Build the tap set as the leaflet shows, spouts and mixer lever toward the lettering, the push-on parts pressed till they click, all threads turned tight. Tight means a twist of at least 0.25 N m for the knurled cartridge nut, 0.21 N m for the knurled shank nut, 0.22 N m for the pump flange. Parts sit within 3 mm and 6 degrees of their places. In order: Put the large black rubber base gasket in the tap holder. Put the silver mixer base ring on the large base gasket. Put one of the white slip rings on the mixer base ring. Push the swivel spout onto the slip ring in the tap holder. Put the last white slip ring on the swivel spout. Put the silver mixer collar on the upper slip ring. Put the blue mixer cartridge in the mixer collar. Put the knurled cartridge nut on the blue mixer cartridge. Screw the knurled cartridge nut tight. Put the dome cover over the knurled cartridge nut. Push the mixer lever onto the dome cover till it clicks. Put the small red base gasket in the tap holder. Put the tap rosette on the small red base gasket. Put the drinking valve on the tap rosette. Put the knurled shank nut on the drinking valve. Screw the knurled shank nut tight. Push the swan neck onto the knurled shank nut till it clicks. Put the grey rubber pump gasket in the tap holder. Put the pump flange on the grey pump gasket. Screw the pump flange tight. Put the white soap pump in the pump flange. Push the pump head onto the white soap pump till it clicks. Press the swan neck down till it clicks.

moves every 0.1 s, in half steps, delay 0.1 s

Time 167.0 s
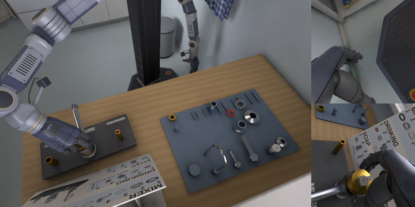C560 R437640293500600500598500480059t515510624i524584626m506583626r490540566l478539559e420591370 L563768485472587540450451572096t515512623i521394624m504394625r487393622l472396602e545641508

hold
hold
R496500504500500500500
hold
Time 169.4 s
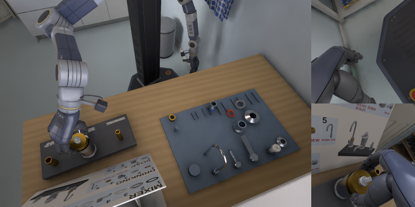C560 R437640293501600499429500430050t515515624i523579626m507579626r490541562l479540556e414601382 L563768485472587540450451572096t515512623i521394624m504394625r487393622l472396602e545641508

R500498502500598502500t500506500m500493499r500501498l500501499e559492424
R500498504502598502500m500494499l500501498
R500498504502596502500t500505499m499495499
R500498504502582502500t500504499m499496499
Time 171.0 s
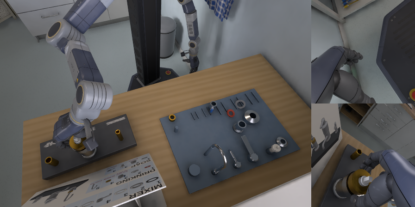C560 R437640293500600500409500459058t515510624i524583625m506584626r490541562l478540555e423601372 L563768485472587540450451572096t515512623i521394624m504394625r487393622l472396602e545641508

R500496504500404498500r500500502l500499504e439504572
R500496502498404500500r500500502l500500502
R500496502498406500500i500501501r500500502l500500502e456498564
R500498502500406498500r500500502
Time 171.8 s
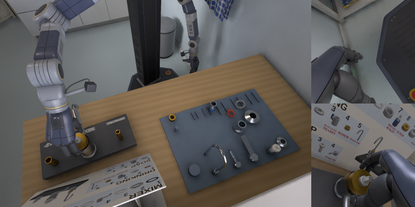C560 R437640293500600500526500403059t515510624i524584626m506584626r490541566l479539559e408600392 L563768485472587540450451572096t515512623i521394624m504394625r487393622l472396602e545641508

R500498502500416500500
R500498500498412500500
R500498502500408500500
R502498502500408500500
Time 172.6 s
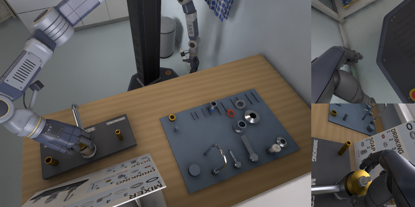C560 R437640293500600500599500486059t515510624i524584626m506584626r490541566l479539559e422590368 L563768485472587540450451572096t515512623i521394624m504394625r487393622l472396602e545641508

R496498504500498502500
hold
hold
R502498502500502500500t500505500i500496500m500495500
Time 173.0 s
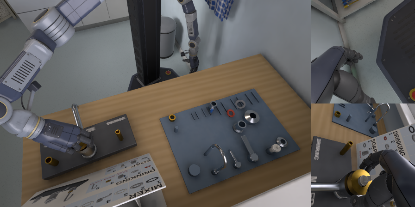C560 R437640293500600500599500487059t515510624i524584626m506584626r490541566l479539559e422590367 L563768485472587540450451572096t515512623i521394624m504394625r487393622l472396602e545641508

R502498502500506500500e493498509
R500498504500516500500i500496500m500495500e482504518
R500498504500528500500i500500499m500499500
R500498504500556500500t501510499i500497499m500496498r500500498l500500498
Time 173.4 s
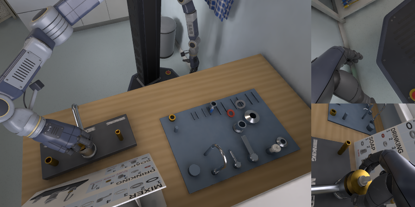C560 R437640293500600500597501475051t515513624i524580626m506579626r490541566l479539559e418591371 L563768485472587540450451572096t515512623i521394624m504394625r487393622l472396602e545641508

R500498502498582500500t501516498i499494499m500494498r500500497l501500497
R500498504498592500500e455532581
R502498504498592500500i499494500m500492499r500500497l501501497
R504498504498588498500t502511499i500495500m500494499r500500497
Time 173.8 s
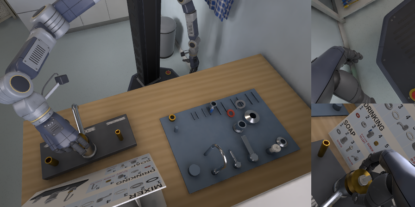C560 R437641293499600500561501421048t514516624i523579625m506579625r490540562l479539556e409598388 L563768485472587540450451572096t515512623i521394624m504394625r487393622l472396602e545641508

R502498502500586498500t502508499i500496500m500495499l500500498
R502498502500584500500t503506500i500497500r500500497l500500498
R502498502500584500500t503505500i500498500m500497500
R502498502500586500500t503503500i500499500r499501499l500501499
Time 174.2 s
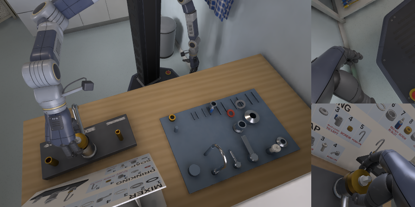C560 R437641293500600500501500400049t514515624i524579625m506579625r491540559l479540553e408600392 L563768485472587540450451572096t515512623i521394624m504394625r487393622l472396602e545641508

R502498502500590502500t503502500m500498500r499501501l500501501
R502500502500594502500t502502500i499500500r500501502l500500502
R502500502500598502500r500500503l500499503
R500498502502598502500i499499500e551494427
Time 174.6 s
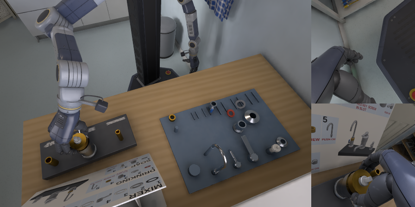C560 R437641293501600499436500423050t515515625i524579626m506580626r490541561l478540555e415602382 L563768485472587540450451572096t515512623i521394624m504394625r487393622l472396602e545641508

R500498502502598502500t501504500i500498500m500495499
R498498502502598502500t501505500i500497500m500494499l501500499
R498498504502598502500t500506500r500500498l501501498e572486431
R501498506502582502500t500506499m500496499r500501498
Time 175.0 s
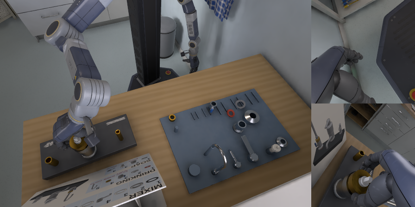C560 R437641293500600499401500487049t515515625i524578626m506579626r490541561l479540555e428600366 L563768485472587540450451572096t515512623i521394624m504394625r487393622l472396602e545641508

R503498506502544502500t500505499i500499499m500497499
Rt500503499m500497499
Ri500499500m500497500r500500501l500500501
R501498506500500500500t500504500i499498500m500495499
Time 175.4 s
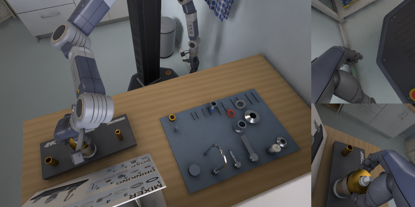C560 R437641293500600500400500506049t515515624i524579625m507579625r490542560l479540555e433599363 L563768485472587540450451572096t515512623i521394624m504394625r487393622l472396602e545641508

Rt500503500i500499500m500497500
R500498504500498500500t500501500m500499500r500500499l500500499
R500498502500492500500t500499500i500501500m500502500
R500498504500482500500t499497500i500503500m500503500
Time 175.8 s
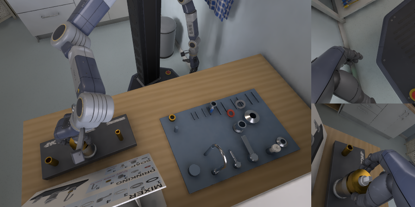C560 R437641293500600500400500502051t516514624i524580625m507580626r490541560l478540554e432599363 L563768485472587540450451572096t515512623i521394624m504394625r487393622l472396602e545641508

R500498504500464500500t499496500i500504500m500504500
R500498502500436500500e450506541
R500498502500414500500t500497500r500500502l500500502
R500498504500406498500l500500503e434506568
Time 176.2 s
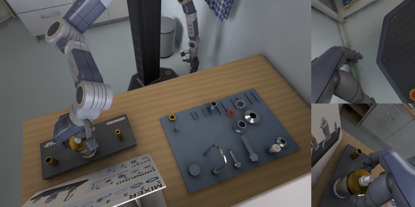C560 R437641293500600501413500451058t515510624i524583625m507584626r490541561l478540555e423601372 L563768485472587540450451572096t515512623i521394624m504394625r487393622l472396602e544641508

R500498504500404498500t500499500
R500496502500404500500r500500502e448502569
R502498502500406500500l500500502
R500498502500408498500r500500502e465494556
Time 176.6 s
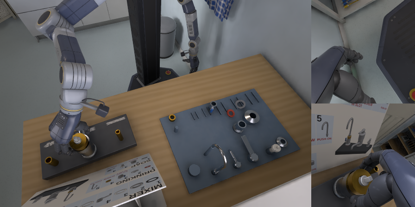C560 R437641294499600501468501405059t515510624i524583625m507584626r490541563l478540558e411601386 L563768485472587540450451572096t515512623i521394624m504394625r487393622l472396602e545641508

R500496502498408498500r500500502
R498494500498412498500l501499501
R498496500500416498500r500499501
R500498500500418498500r500499501
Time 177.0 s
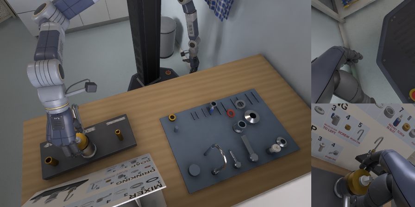C560 R437641293499600501526501404059t515510624i524583625m507584626r490541565l479539559e408599392 L563768485472587540450451572096t515512623i521394624m504394625r487393622l472396602e545641508

R500498502500418498500
R500496502500414498500
R500496502500408500500e528474435
R502498500498408500500
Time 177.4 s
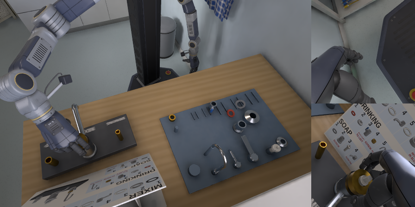C560 R437641293499600501585501448059t515510624i524583625m507584626r490540566l479539559e412597382 L563768485472587540450451572096t515512623i521394624m504394625r487393622l472396602e545641508

R502498500498412500500
R502498502500428500500
R500496504500462500500
R498498504
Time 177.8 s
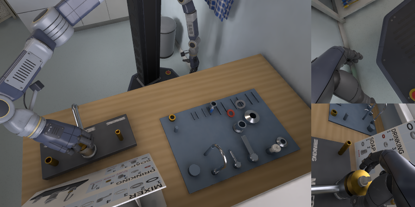C560 R437641293500600500599500487059t515510624i524583625m507584626r490540566l479539559e422590368 L563768485472587540450451572096t515512623i521394624m504394625r487393622l472396602e545641508

hold
hold
hold
R502498502500502500500t500503500i499497500m500497499
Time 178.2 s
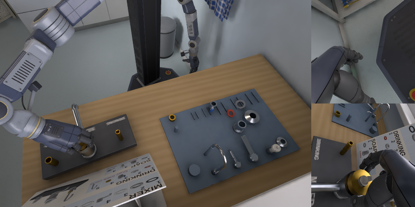C560 R437641293500600500599500487059t515510624i524583625m507584626r490540566l479539559e422590368 L563768485472587540450451572096t515512623i521394624m504394625r487393622l472396602e545641508

R502498502500506500500t500505500i499495500m500495499
R500498504500514500500t500505500m500495500
R500498504500528500500t500504500i500499500m500499500e473512531
R500498502500556500500t501513499i500496500m500496499r500500498l500500498
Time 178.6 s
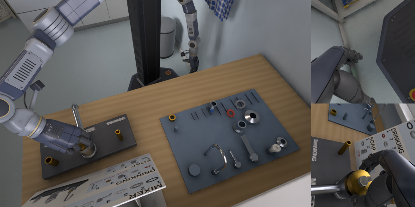C560 R437641293500600500597500475051t515513624i523579625m507579625r490540566l479539559e418592371 L563768485472587540450451572096t515512623i521394624m504394625r487393622l472396602e545641508

R500498504500582500500t502519497i500493499m499493498r500500497
R500496504498592500500l501500497e455532581
R502496504498592500500t502514498i499492499m500492499r500500497
R504496502498588500500t502510499i499494500m500494500r500500497l501501498
